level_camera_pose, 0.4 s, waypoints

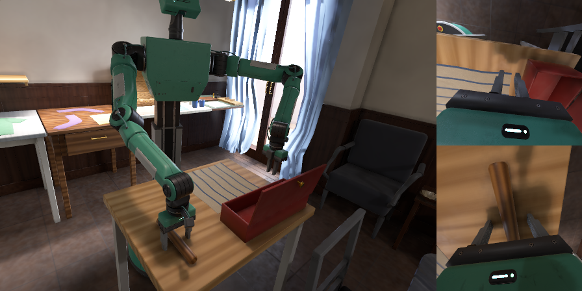R -83 593 595, 0 100 0, -77 0 -64, 78. L 305 511 988, 1 100 -1, 62 -1 -78, 24. Base. Camera 605, 4 38 93, 100 -9 0
R479648399500600500423500436078 L576628497501600499562499422024 B500500500

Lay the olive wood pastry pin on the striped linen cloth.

R479650399500600500423500436078 L576628496501600500562499422024
